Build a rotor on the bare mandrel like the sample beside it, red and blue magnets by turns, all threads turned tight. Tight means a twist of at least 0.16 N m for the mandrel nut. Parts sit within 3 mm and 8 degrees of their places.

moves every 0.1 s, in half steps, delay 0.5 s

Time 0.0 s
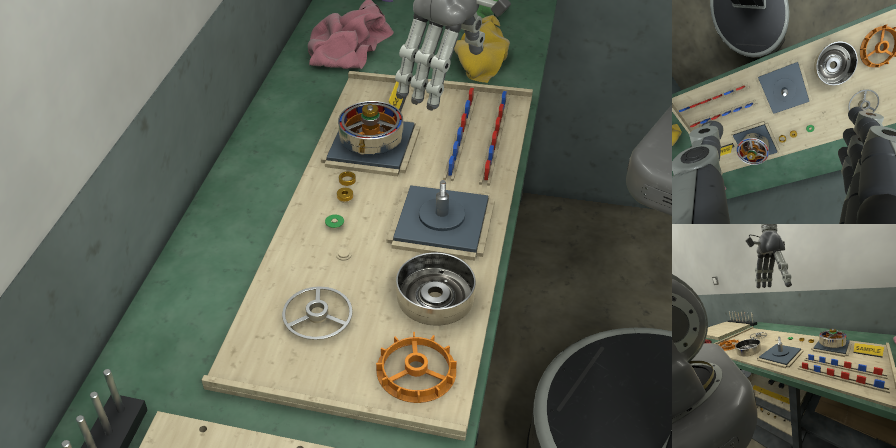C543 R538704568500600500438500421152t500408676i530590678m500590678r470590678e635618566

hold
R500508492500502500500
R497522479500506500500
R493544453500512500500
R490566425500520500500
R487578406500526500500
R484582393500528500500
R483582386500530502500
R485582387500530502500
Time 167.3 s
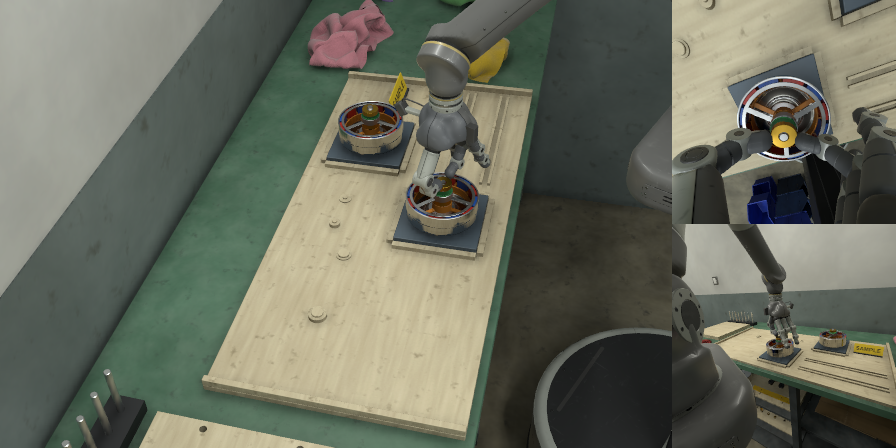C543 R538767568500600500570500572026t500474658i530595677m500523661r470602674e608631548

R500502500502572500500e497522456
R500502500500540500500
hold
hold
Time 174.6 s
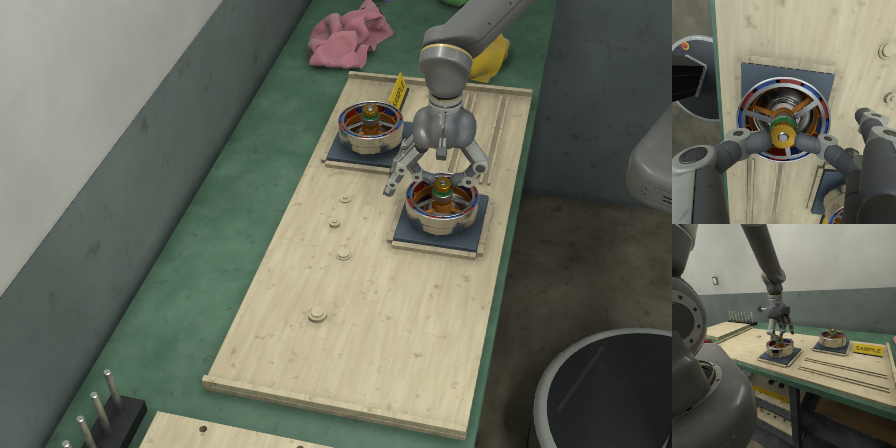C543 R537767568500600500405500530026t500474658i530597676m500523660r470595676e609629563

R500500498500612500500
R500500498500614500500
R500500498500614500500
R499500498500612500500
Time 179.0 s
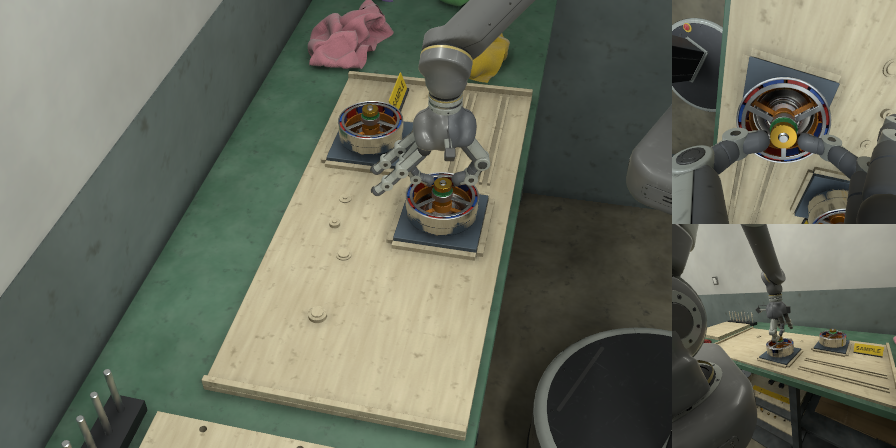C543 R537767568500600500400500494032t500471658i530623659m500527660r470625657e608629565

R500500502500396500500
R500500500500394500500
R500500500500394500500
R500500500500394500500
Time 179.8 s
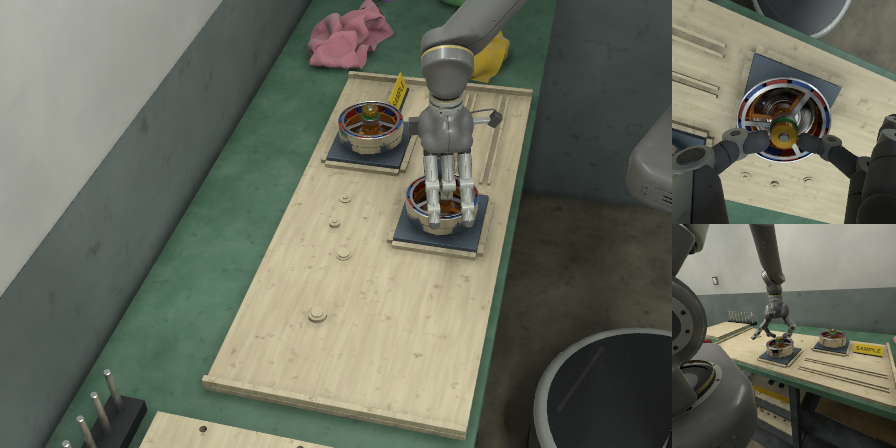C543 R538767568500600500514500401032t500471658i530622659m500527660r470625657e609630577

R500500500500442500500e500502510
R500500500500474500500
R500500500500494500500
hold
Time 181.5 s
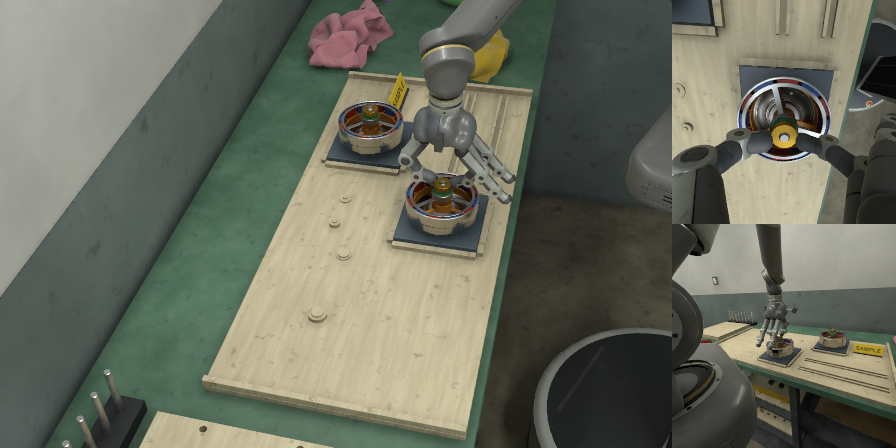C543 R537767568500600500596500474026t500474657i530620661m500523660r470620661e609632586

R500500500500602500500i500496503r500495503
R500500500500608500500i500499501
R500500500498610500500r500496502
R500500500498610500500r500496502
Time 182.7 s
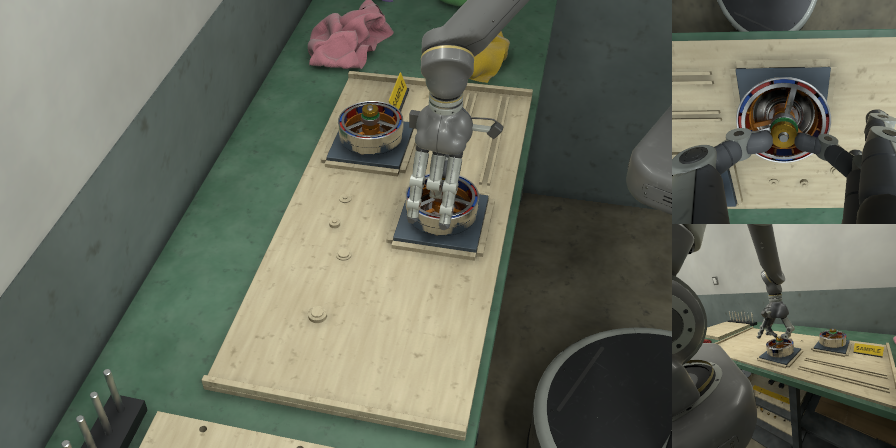C543 R537767568500600500457500410025t500474658i530608670m500523660r470602673e609630573

R500502500500610500500
R500502500500610500500r500498500
R500502500502610500500
R500502500502610500500
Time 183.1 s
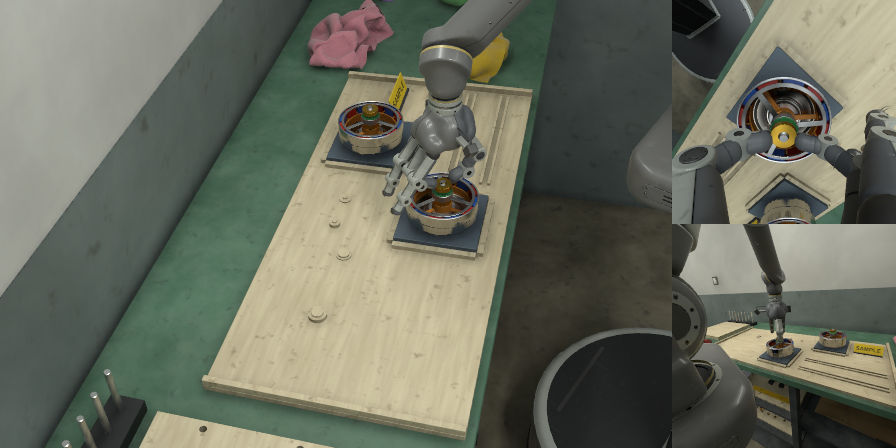C543 R537767568500600500404500473025t500474658i530608670m500523660r470598675e608629566

R500502500500608500500
R500502500500608500500
R500502498500610500500
R500502500500610500500
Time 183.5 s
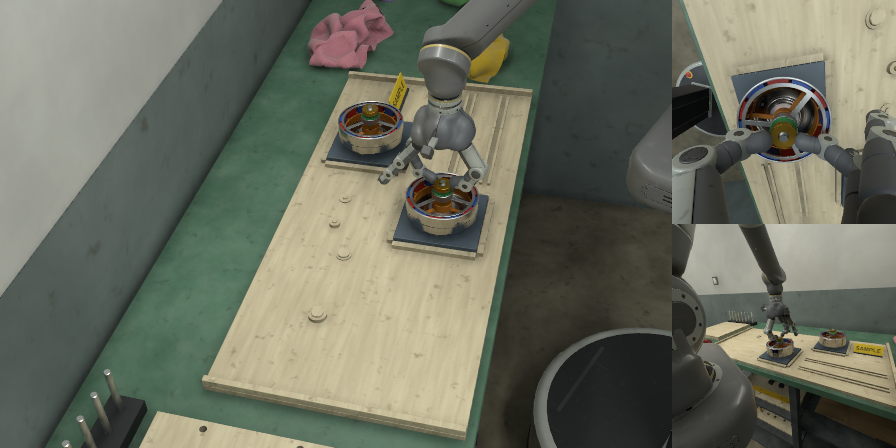C543 R537767568500600500411501545025t500474658i530608670m500523660r470596676e608630560

R500502500500610500500
R500502500502610499500
R498502500500604498500
R498502500500586500500
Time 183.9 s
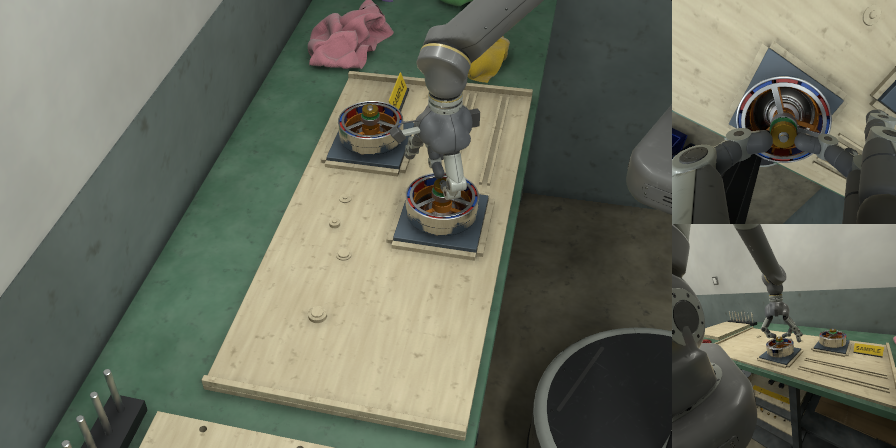C543 R538768568500600500485500599025t500474658i530608670m500523660r470594676e608630553

R500502500500568500500e497512464
R500502500500556498500
R498502500500546498500
R500500500500536500500
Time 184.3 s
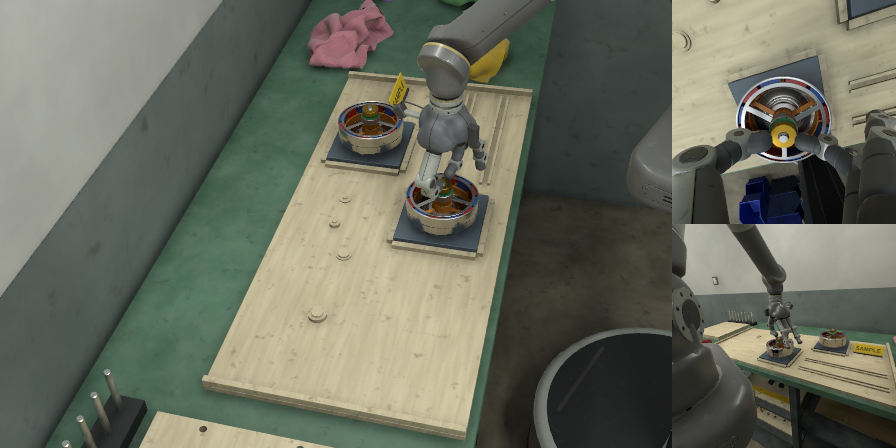C543 R538768568500600500565500576025t500474658i530608670m500523660r470594676e607632545

R500500500500532500500
R498500500502530500500
R498502500500528500500
R498502500500526500500
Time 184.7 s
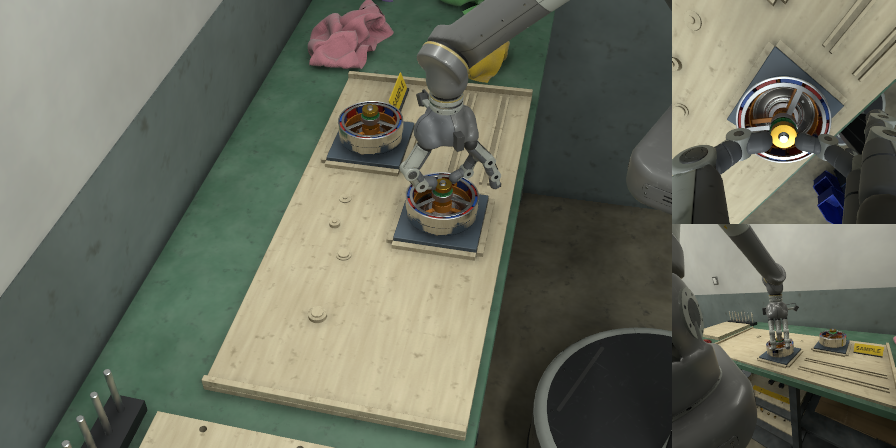C543 R538768568500600500596500529025t500474658i530608670m500523660r470594676e607634538

R498504500500526500500
R498506500500528500500
R500506500500528500500
R500508500500528498500
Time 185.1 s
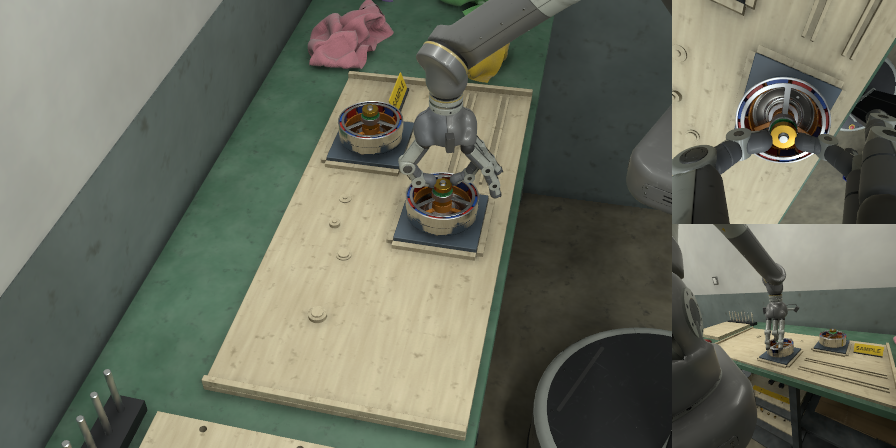C543 R538768568500600500600500503025t500474658i530608670m500523660r470594676e606636535

R498508500500528498500
R498508500500528500500
R499508498500528500500
R499508498500526500500
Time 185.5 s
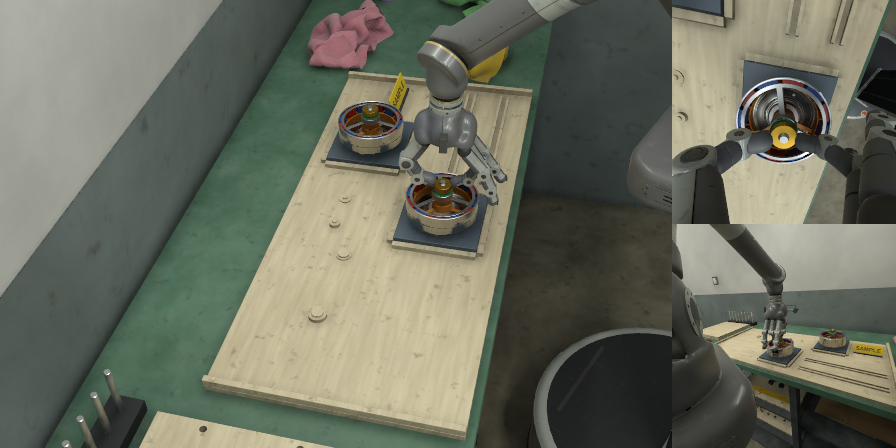C543 R538768568500600500598500483025t500475658i530608670m500523660r470594676e606637532

R498506500500520500500
hold
hold
R500500500
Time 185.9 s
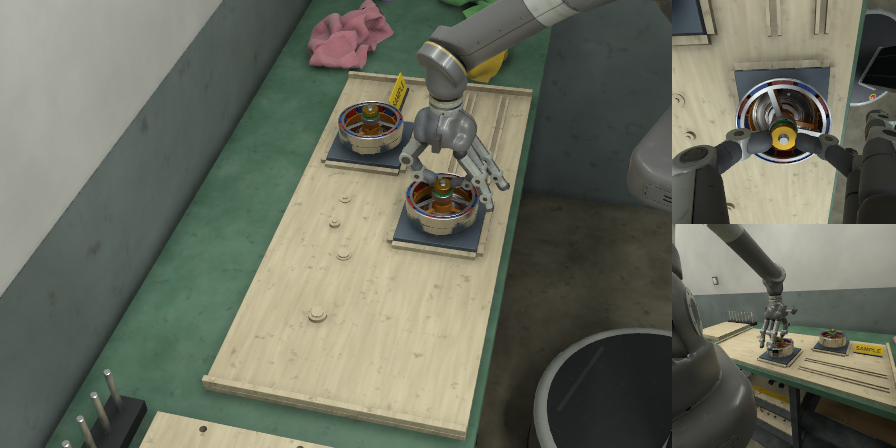C543 R538768568500600500593500463026t500474658i530608670m500523660r470594676e605639529

hold
hold
hold
Rm500477488
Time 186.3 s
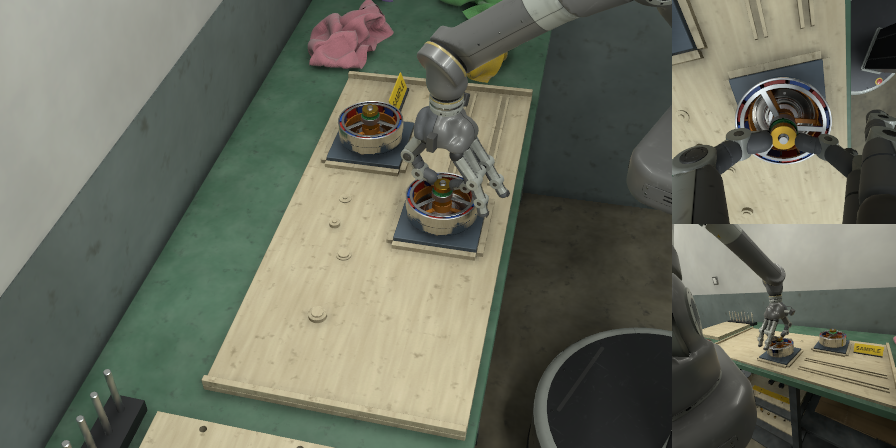C543 R538768568500600500587500450025t500474658i530608670m500523660r470594676e605640527

Rt500507496m500488495
Rt500499500m500499500
Rt500498500m500501500
Rt500497500m500503500
Rt500495500m500505500
Rt500494500i500505496m500507500r500510495
Ri500509494m500505500r500516492
Ri500510493r500521488
Rt500499500i500511491r500515490
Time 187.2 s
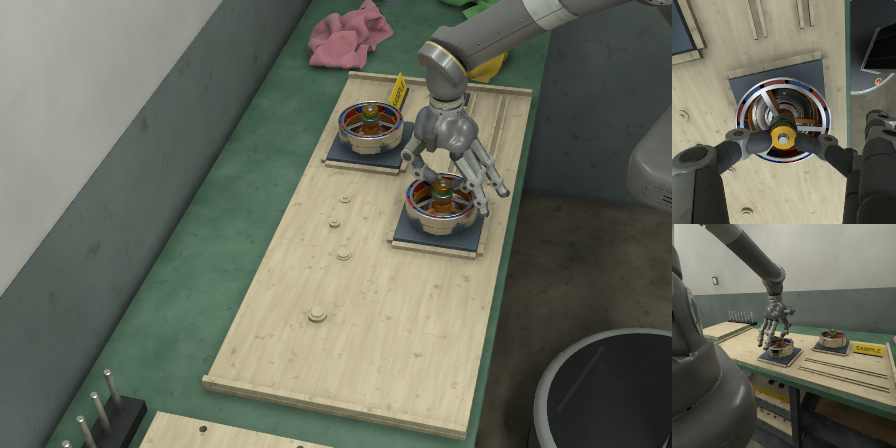C543 R538768568500600500587500450026t500474658i530608670m500523660r470594676e606640527

Ri500508493r500512491
R500492500i500505496r500509493
R500480500r500507495
R500456500500498500500i500505496r500504497
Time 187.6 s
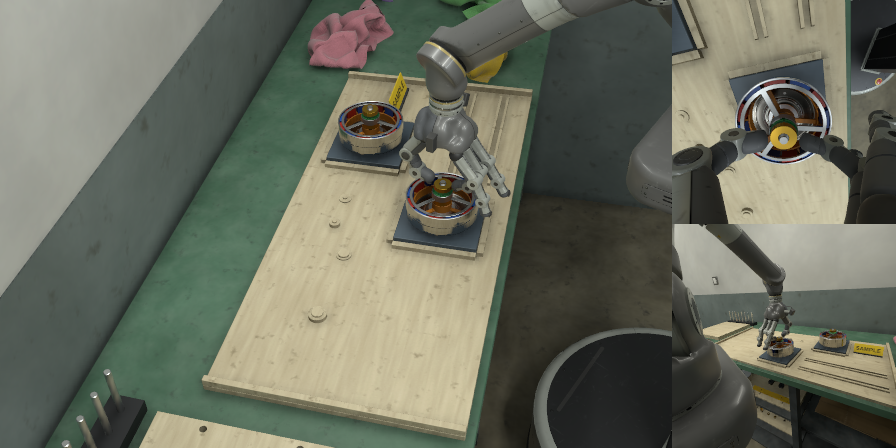C543 R538768568500600500587500450037t500468658i530612667m500529660r470602672e605640527

R502430500500492500500
R508416500500470500500r500501499
R516412500500440500500
R523414498500418498500i500502498
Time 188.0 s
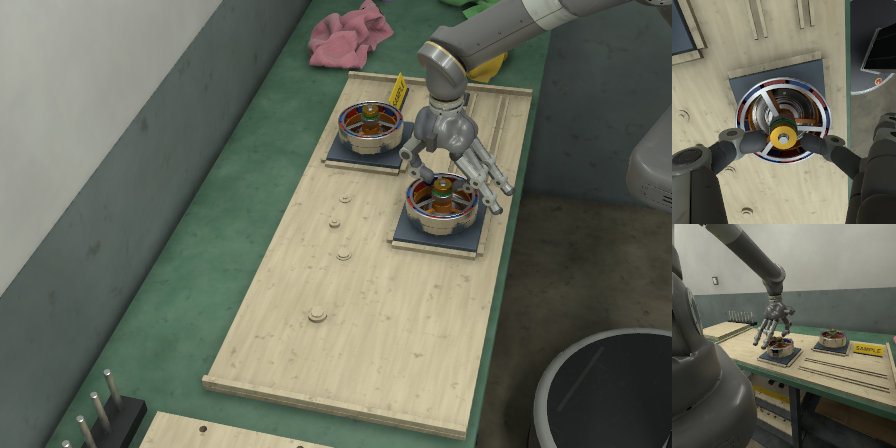C543 R538768568500600500587500450039t500467658i530619662m500530660r470619661e606640527

R527416499500406498500
R527434499500400498500
R527460499500402498500i500503497
R521480497500418498500
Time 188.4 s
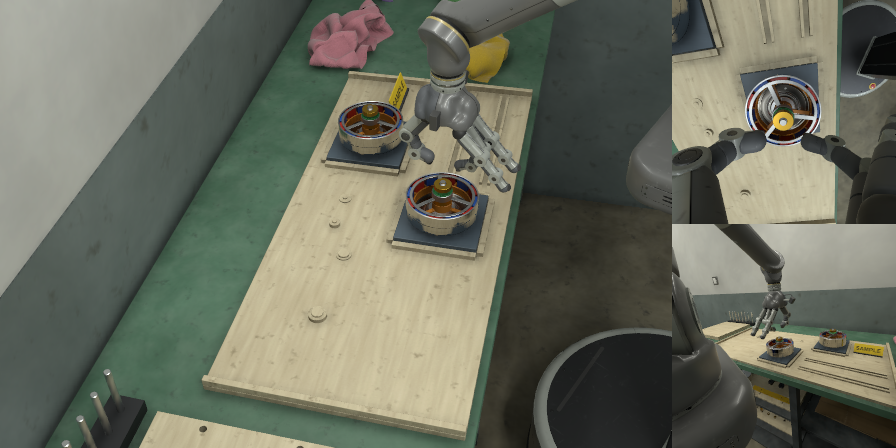C543 R538754568499600500592501460039t500467658i530623659m500530660r470624657e614633530

R515492498500444500500
R509500498498468500500
hold
hold
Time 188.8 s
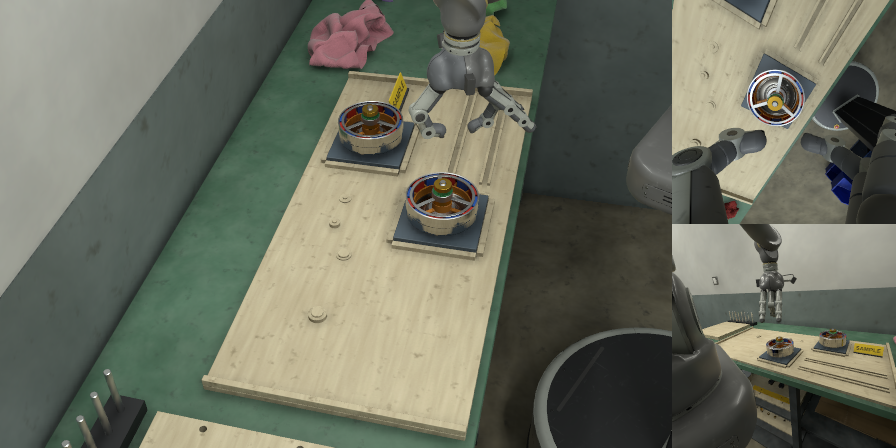C543 R544736567499600500596500528039t500467658i530622659m500530660r470625657e629622544

hold
hold
hold
hold
